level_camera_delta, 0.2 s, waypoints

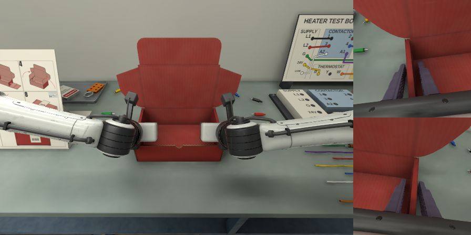R 128 411 406, 0 65 76, 100 1 -1, 30. L -115 414 404, 0 66 75, 100 -1 0, 30. Base. Head 0 42. Camera 434, 0 67 74, 100 0 0

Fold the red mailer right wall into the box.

R501491499501500499500 L499490499501500501500 B500500500
